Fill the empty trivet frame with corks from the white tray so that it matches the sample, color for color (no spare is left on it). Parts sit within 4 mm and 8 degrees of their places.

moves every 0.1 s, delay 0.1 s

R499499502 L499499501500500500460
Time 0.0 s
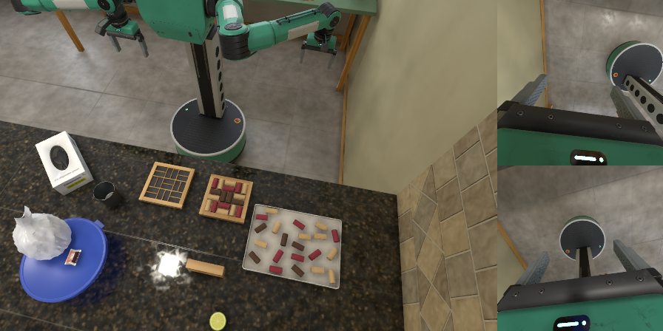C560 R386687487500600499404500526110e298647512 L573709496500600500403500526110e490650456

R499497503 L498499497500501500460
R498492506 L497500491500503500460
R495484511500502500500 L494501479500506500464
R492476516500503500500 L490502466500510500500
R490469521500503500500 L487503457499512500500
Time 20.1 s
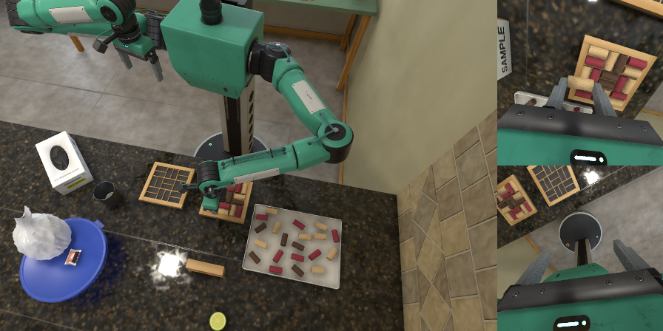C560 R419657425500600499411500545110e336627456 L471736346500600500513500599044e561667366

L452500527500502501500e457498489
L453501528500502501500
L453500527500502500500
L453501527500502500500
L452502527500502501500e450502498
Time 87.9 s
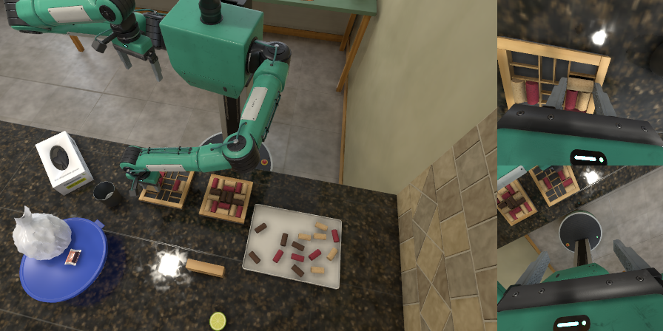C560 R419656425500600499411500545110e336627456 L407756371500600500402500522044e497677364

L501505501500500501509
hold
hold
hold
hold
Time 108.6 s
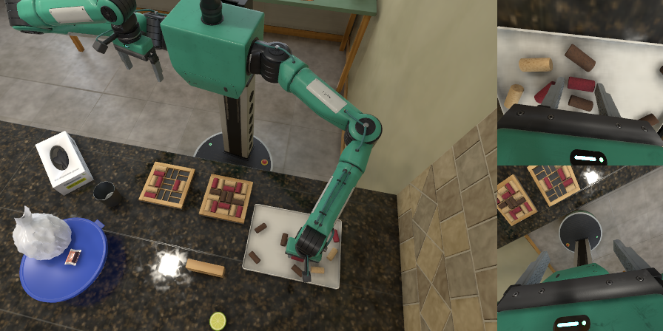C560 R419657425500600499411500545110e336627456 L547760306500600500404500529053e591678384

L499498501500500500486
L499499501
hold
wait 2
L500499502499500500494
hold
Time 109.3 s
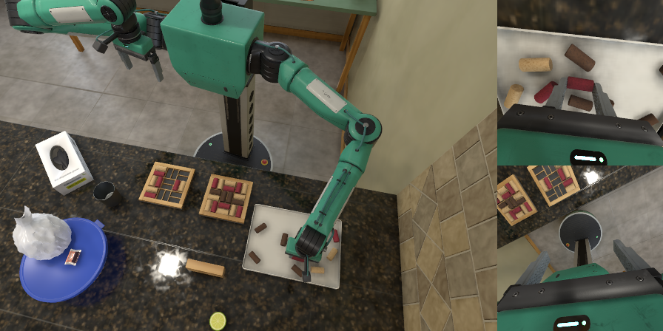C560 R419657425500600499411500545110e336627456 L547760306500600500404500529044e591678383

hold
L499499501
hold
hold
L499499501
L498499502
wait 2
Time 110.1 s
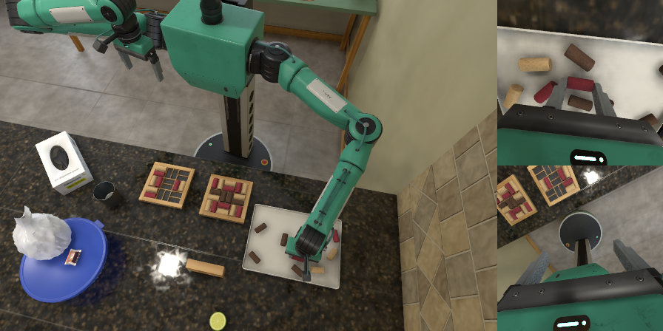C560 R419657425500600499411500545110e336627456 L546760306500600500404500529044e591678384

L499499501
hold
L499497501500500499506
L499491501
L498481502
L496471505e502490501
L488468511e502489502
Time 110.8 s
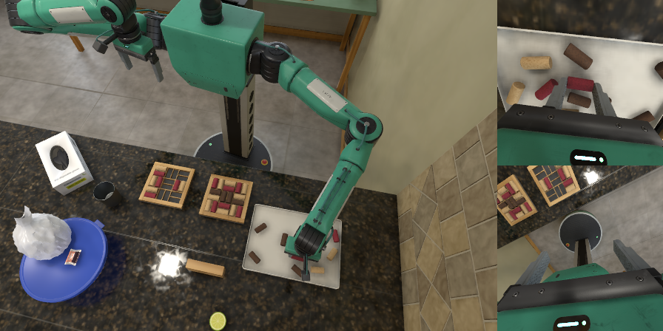C560 R419657425500600499411500545110e336627456 L546756306500600500404500529044e591677384

L475470520e501489502
L466476527
L461481530501499501500
L459486531
L459491532
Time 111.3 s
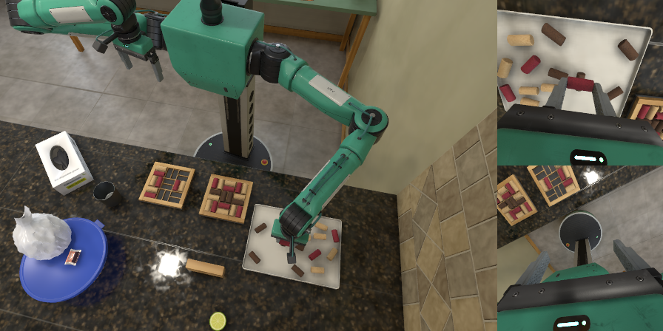C560 R419657425500600499411500545110e336628456 L532742316500600499404500528044e593672386

L458493532500499500500e489494491
L457495533
L457495533
L458496533501499501500
L458497533
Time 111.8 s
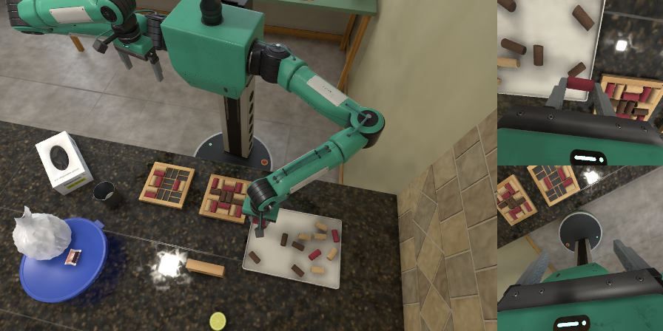C560 R419657425500600499411500545110e336628456 L509739334501600499404501527044e588670382

L458498533e477496484
L458499533500499500500
L458499533
L458500533501499501500
L458500532e467498483
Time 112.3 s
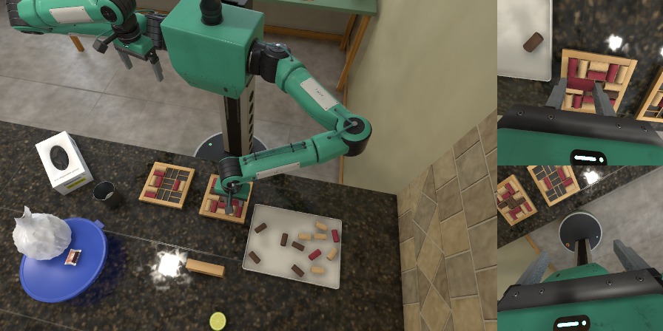C560 R419657425500600499411500545110e336628456 L487738351501600499403501525044e576668373

L458500532500499500500
L458501533500499500500
L458502533
L459502533500499501500e456500487
L459503533e453499489
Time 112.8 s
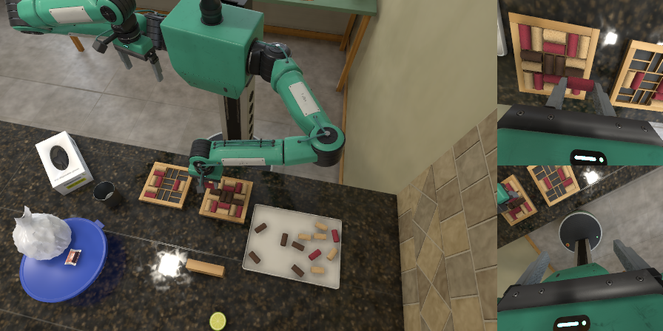C560 R419657425500600499411500545110e336628456 L464739368500600500403500523044e555668364

L459505532
L461507531500499500500
L463509529
L469513525
L479516518
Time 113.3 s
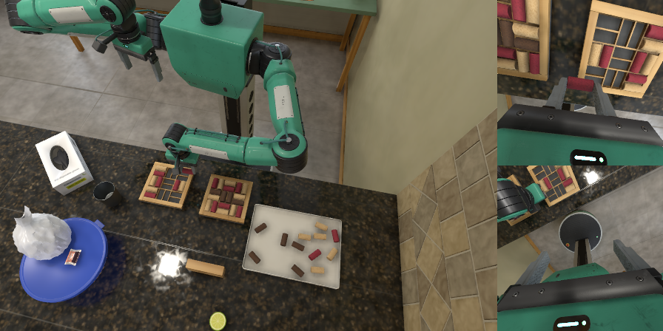C560 R419657425500600499411500545110e336627456 L442743385501600499402501521044e529670360

L489515510
L496512504e493506500
L500507501
hold
hold
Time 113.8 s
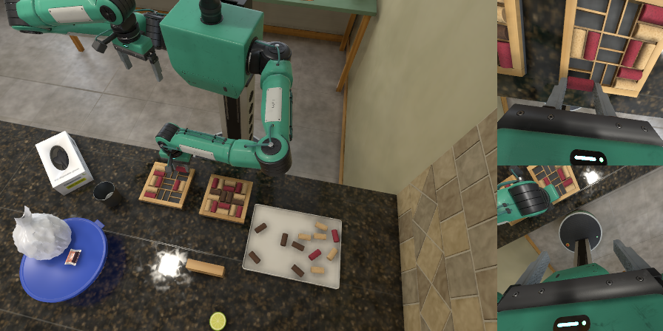C560 R419657425500600499411500545110e336627456 L435750390500600499402500521044e520674360

hold
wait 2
L502500501
hold
L502499501
hold
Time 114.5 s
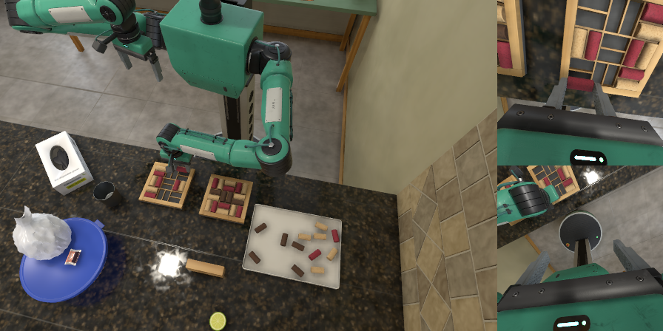C560 R419657425500600499411500545110e336627456 L436750390500600500402500521044e521674360

L501499500
hold
L501503501
L500508501
L500510501
L501510501
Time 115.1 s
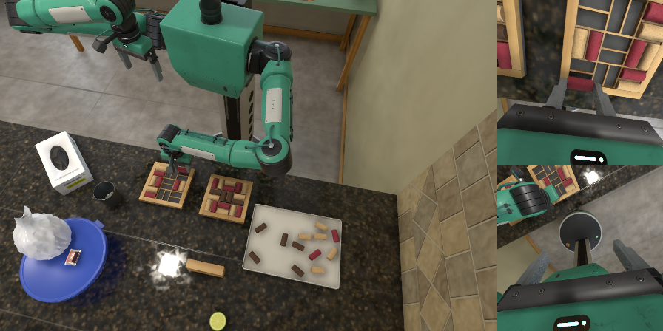C560 R419657425500600499411500545110e336627456 L436752390500600500402500521044e521675360

L501510501
L501509501
L500506501
L500503500500500500510
L501501500500500500509
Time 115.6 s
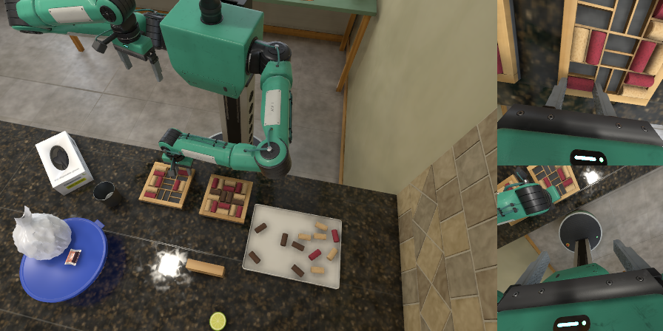C560 R419657425500600499411500545110e336627456 L436757390500600500402500521044e520679360

hold
L501499501
hold
hold
L501493501
L502485501
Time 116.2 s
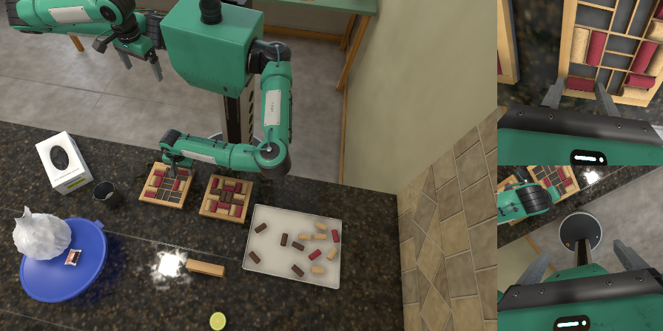C560 R419657425500600499411500545110e336627456 L436757390500600500402500521053e520679360

L510477497e512486499
Re500502499 L520473493e524482499
L533475488500501500500e540484500
Re500502499 L544481484500502500500e550488504
L549486481500503500500e555491507
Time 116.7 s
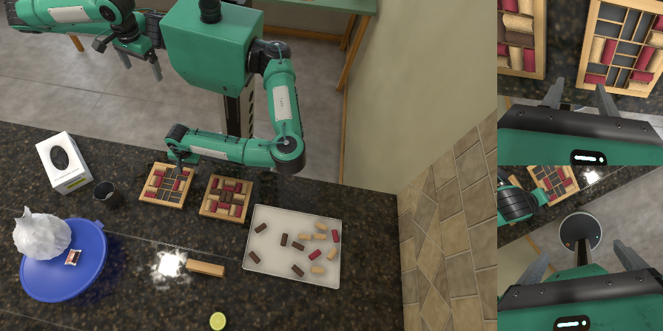C560 R419656425500600499411500545110e335627456 L447745386500600499403500522053e531672360

L550490481500503500500e554495511
L549491481500503499500e555495513
L549495481500503499500e552499517
L549496480500503499500e552499520
L550497481500503499500e550501523
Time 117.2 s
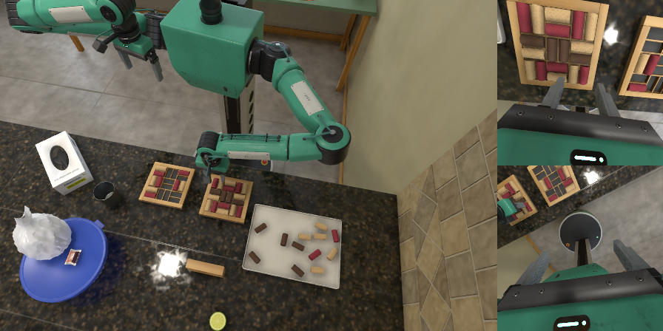C560 R419657425500600499411500545110e336627456 L474742375500600500404500528053e562668367

L549496480500502500500e546500525
L549498481500502500500
L550498481499503499500
L550499481499503499500
L549499480500503499500
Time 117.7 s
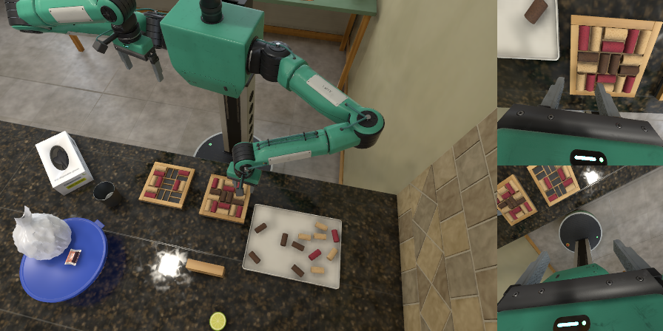C560 R419657425500600499411500545110e335627456 L501740363500600500406500533053e588669382

L549500481500503499500
L549500481
L549500481499502499500
L549501481499503499500
L548502481500503499500
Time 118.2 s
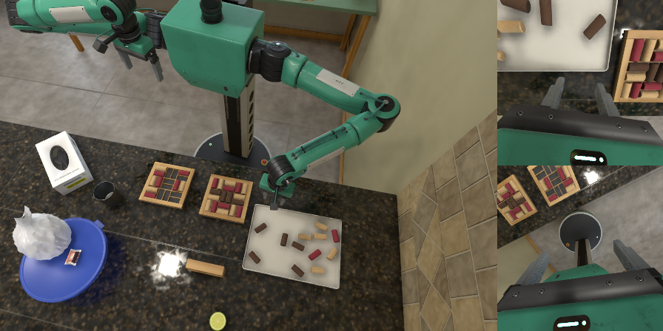C560 R419657425500600499411500545110e335627456 L528741352500600500408500538053e606672399

L548502481500503500500
L548503481500503500500
L549505482499503499500
L548507482499502499500
L545510483499502499500
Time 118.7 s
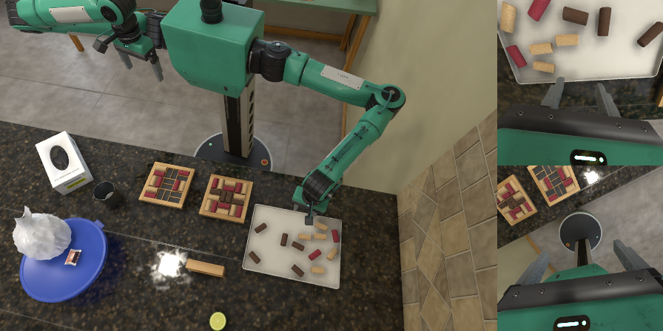C560 R419657425500600499411500545110e335627456 L555744341499600500410499543053e614674411

L539514485
L529517489500501499500
L518519493
L507515497
L501509501
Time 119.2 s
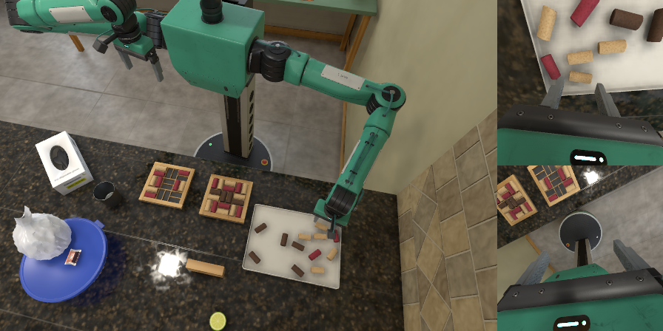C560 R419657425500600499411500545110e335627456 L572753334500600501411500545053e615675414

L499503502
hold
L500499501
hold
hold
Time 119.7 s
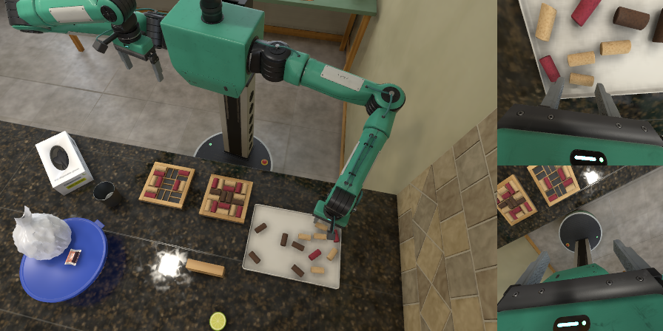C560 R419657425500600499411500545110e335627456 L572755334500600500411500545053e615675413

hold
L498498502
hold
L498498502
hold
hold
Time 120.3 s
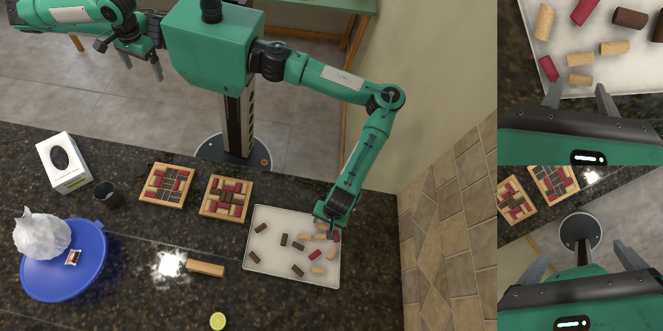C560 R419657425500600499411500545110e335627456 L571755334500600500411500545053e615675413

hold
L500502502500500500497
L500506502
L499508502
L499508501
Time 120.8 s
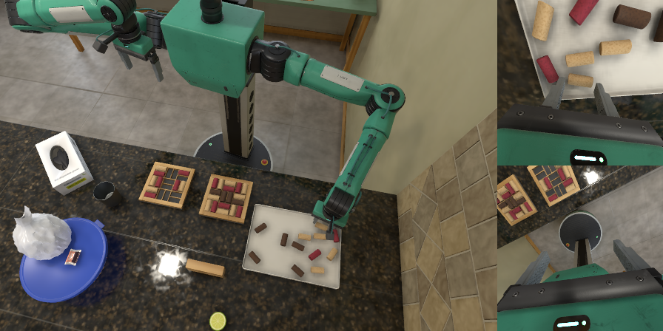C560 R419657425500600499411500545110e335627456 L571757335500600501411500545050e614676413

L499506501
L499503501
hold
hold
L500499502499500500489
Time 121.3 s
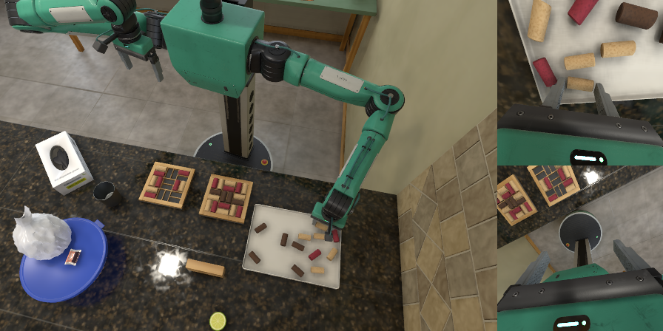C560 R419657425500600499411500545110e335627456 L571760335500600500411500545050e614676412

hold
hold
L499498501
L499498501500500500494
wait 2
L500492501500500500506
L499485502
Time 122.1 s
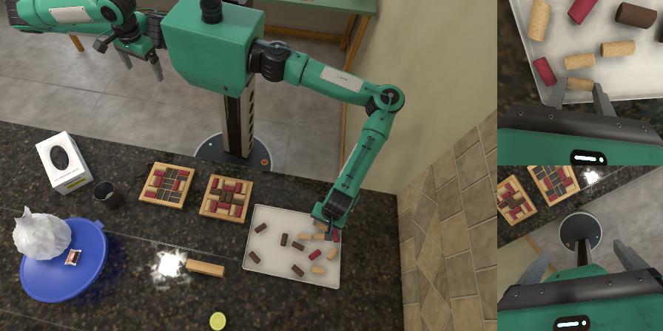C560 R419657425500600499411500545110e335627456 L571759335500600500411500545044e614676413

L495475503
L489468505500499500500
L474469511
L461475515500498500500
L453482517500498500500
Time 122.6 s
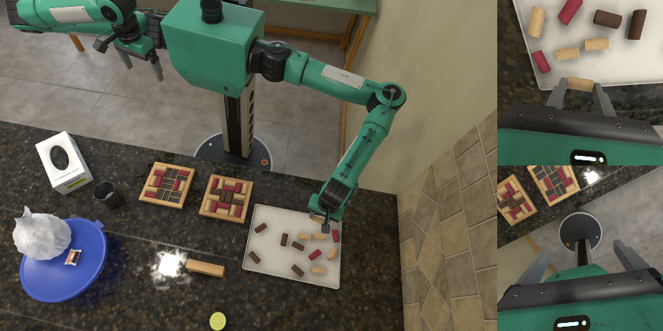C560 R419657425500600499411500545110e335627456 L563745338500600499410500544044e615675414

L450487519501498500500
L449490519501497501500
L449493520500497501500e486497477
L449494520500497501500e484496474
L449495519500497500500e480498471
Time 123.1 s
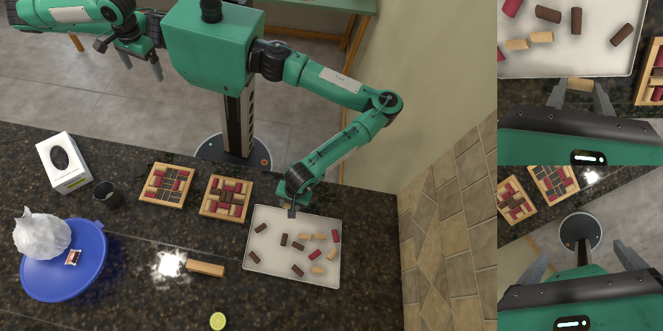C560 R419656425500600499411500545110e335627456 L536740347500600500408500539044e610674405

L448497519500497500500e477500469
L448497520501497501500e474500469
L449498520501498501500e471500469
L449498520500498501500e468499469
L449498520500497500500e463499467
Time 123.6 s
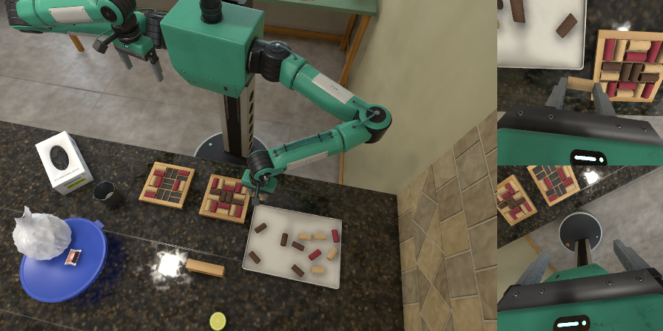C560 R419657425500600499411500545110e335627456 L508739357500600500406500534044e597674389

L449499520500497500500e461500468
L448500519500497501500e459500470
L449500519500497501500
L449500520500497500500
L449501520500497500500
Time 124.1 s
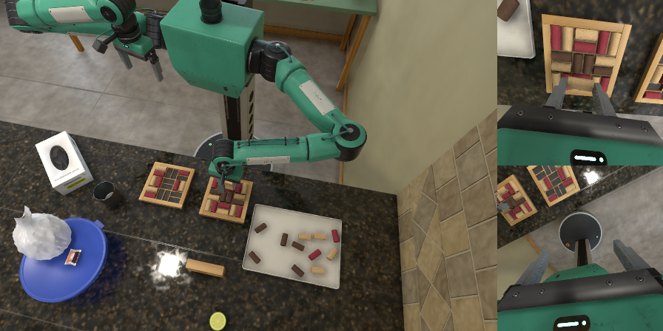C560 R419657425500600499411500545110e336627456 L480739367501600500404501528044e575673373

L449502520500498501500e448501479
L450503519500498501500
L450504519500497501500
L450505519500497501500
L453507518500498501500
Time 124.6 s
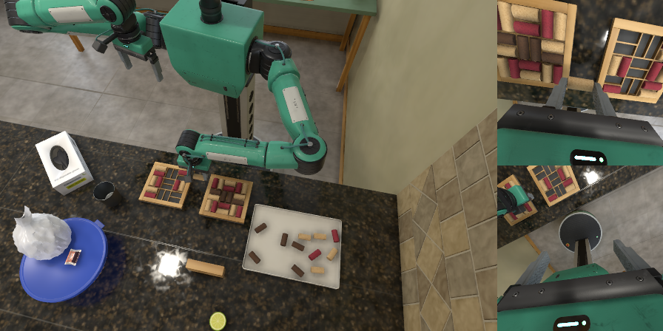C560 R419657425500600499411500545110e336627456 L453741378501600500403500523044e546675362

L458511517e454506496
L468515513500499500500e463509499
L479516509e477511500
L490514505
L499511502
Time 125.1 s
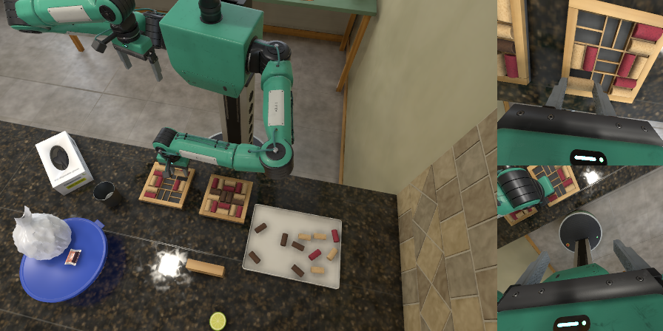C560 R419657425500600499411500545110e336627456 L434749384501600500402501521044e523679360

L501504500500500501500
hold
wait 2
L501499501
hold
L503499501
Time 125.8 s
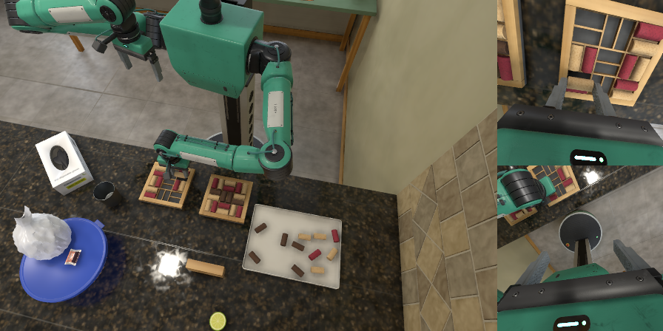C560 R419657425500600499411500545110e336627456 L434751384500600500402500521044e523681360

hold
hold
hold
L500504500
L500508500
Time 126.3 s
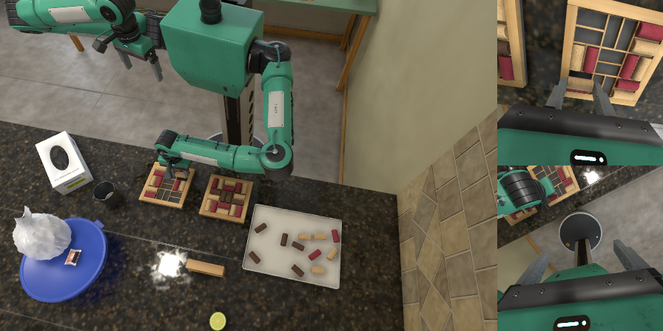C560 R419657425500600499411500545110e336627456 L435751384500600500402500521044e523681360

L501509501
L501509501
L501509501
L501508501
L500505501
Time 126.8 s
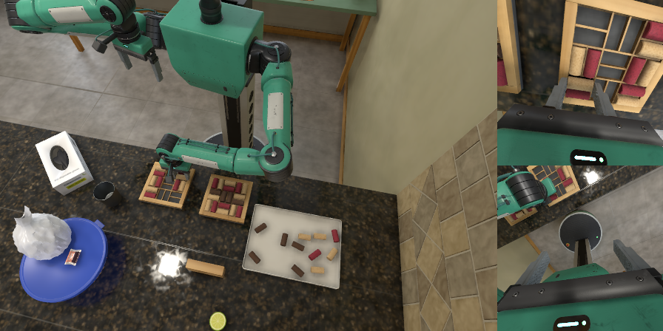C560 R419657425500600499411500545110e336627456 L435756384500600500402500521044e523684360

L500503501500500500510
L501501501500500500509
hold
hold
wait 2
L501493501
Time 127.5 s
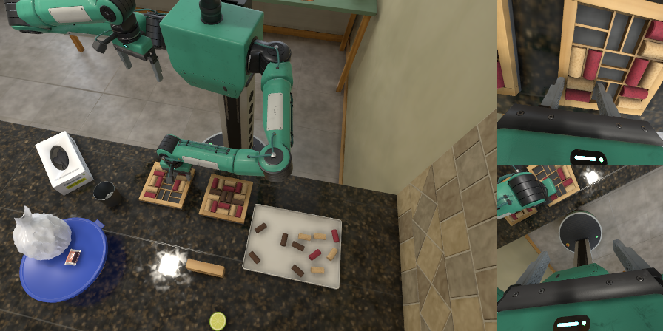C560 R419657425500600499411500545110e336627456 L435758384500600500402500521053e523686361

L502485500
L509476496500499500500
L519471490500498500500e520482499
L532474483500496500500e536481500
L541480477500494500500
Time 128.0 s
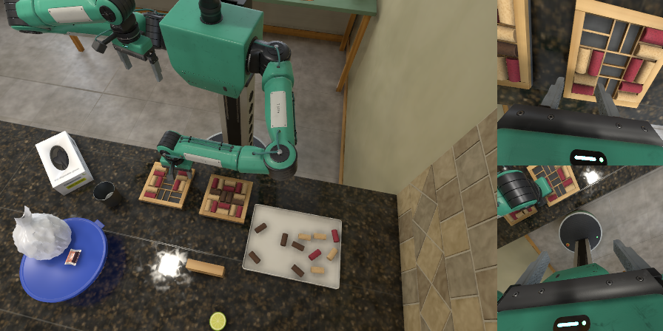C560 R419657425500600499411500545110e336627456 L439749382500600500402500520053e528680360

L546486474500492500500
L546489474500492500500
L546492474500492500500
L547494474500491500500e545495514
L547496474500491499500e543494515
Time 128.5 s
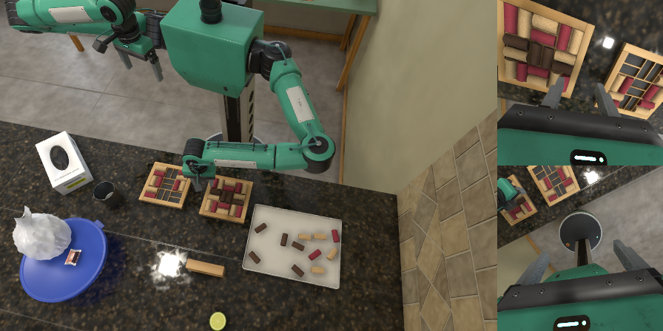C560 R419657425500600499411500545110e335627456 L460742369499600500400499508053e555676364

L546496474500491499500
L546497473500491500500
L547498473499491500500
L547499474499491500500
L546499474500492499500e529497518
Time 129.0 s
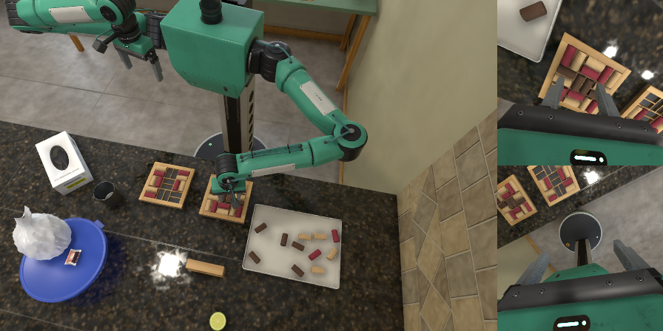C560 R419657425500600499411500545110e336627456 L488740352499600500401499489053e578675374

L546499474500492499500e524496518
L546499474500491500500e522499518
L546500474500491500500e520501517
L546500474499491500500e517501515
L546500474499491499500e514501513
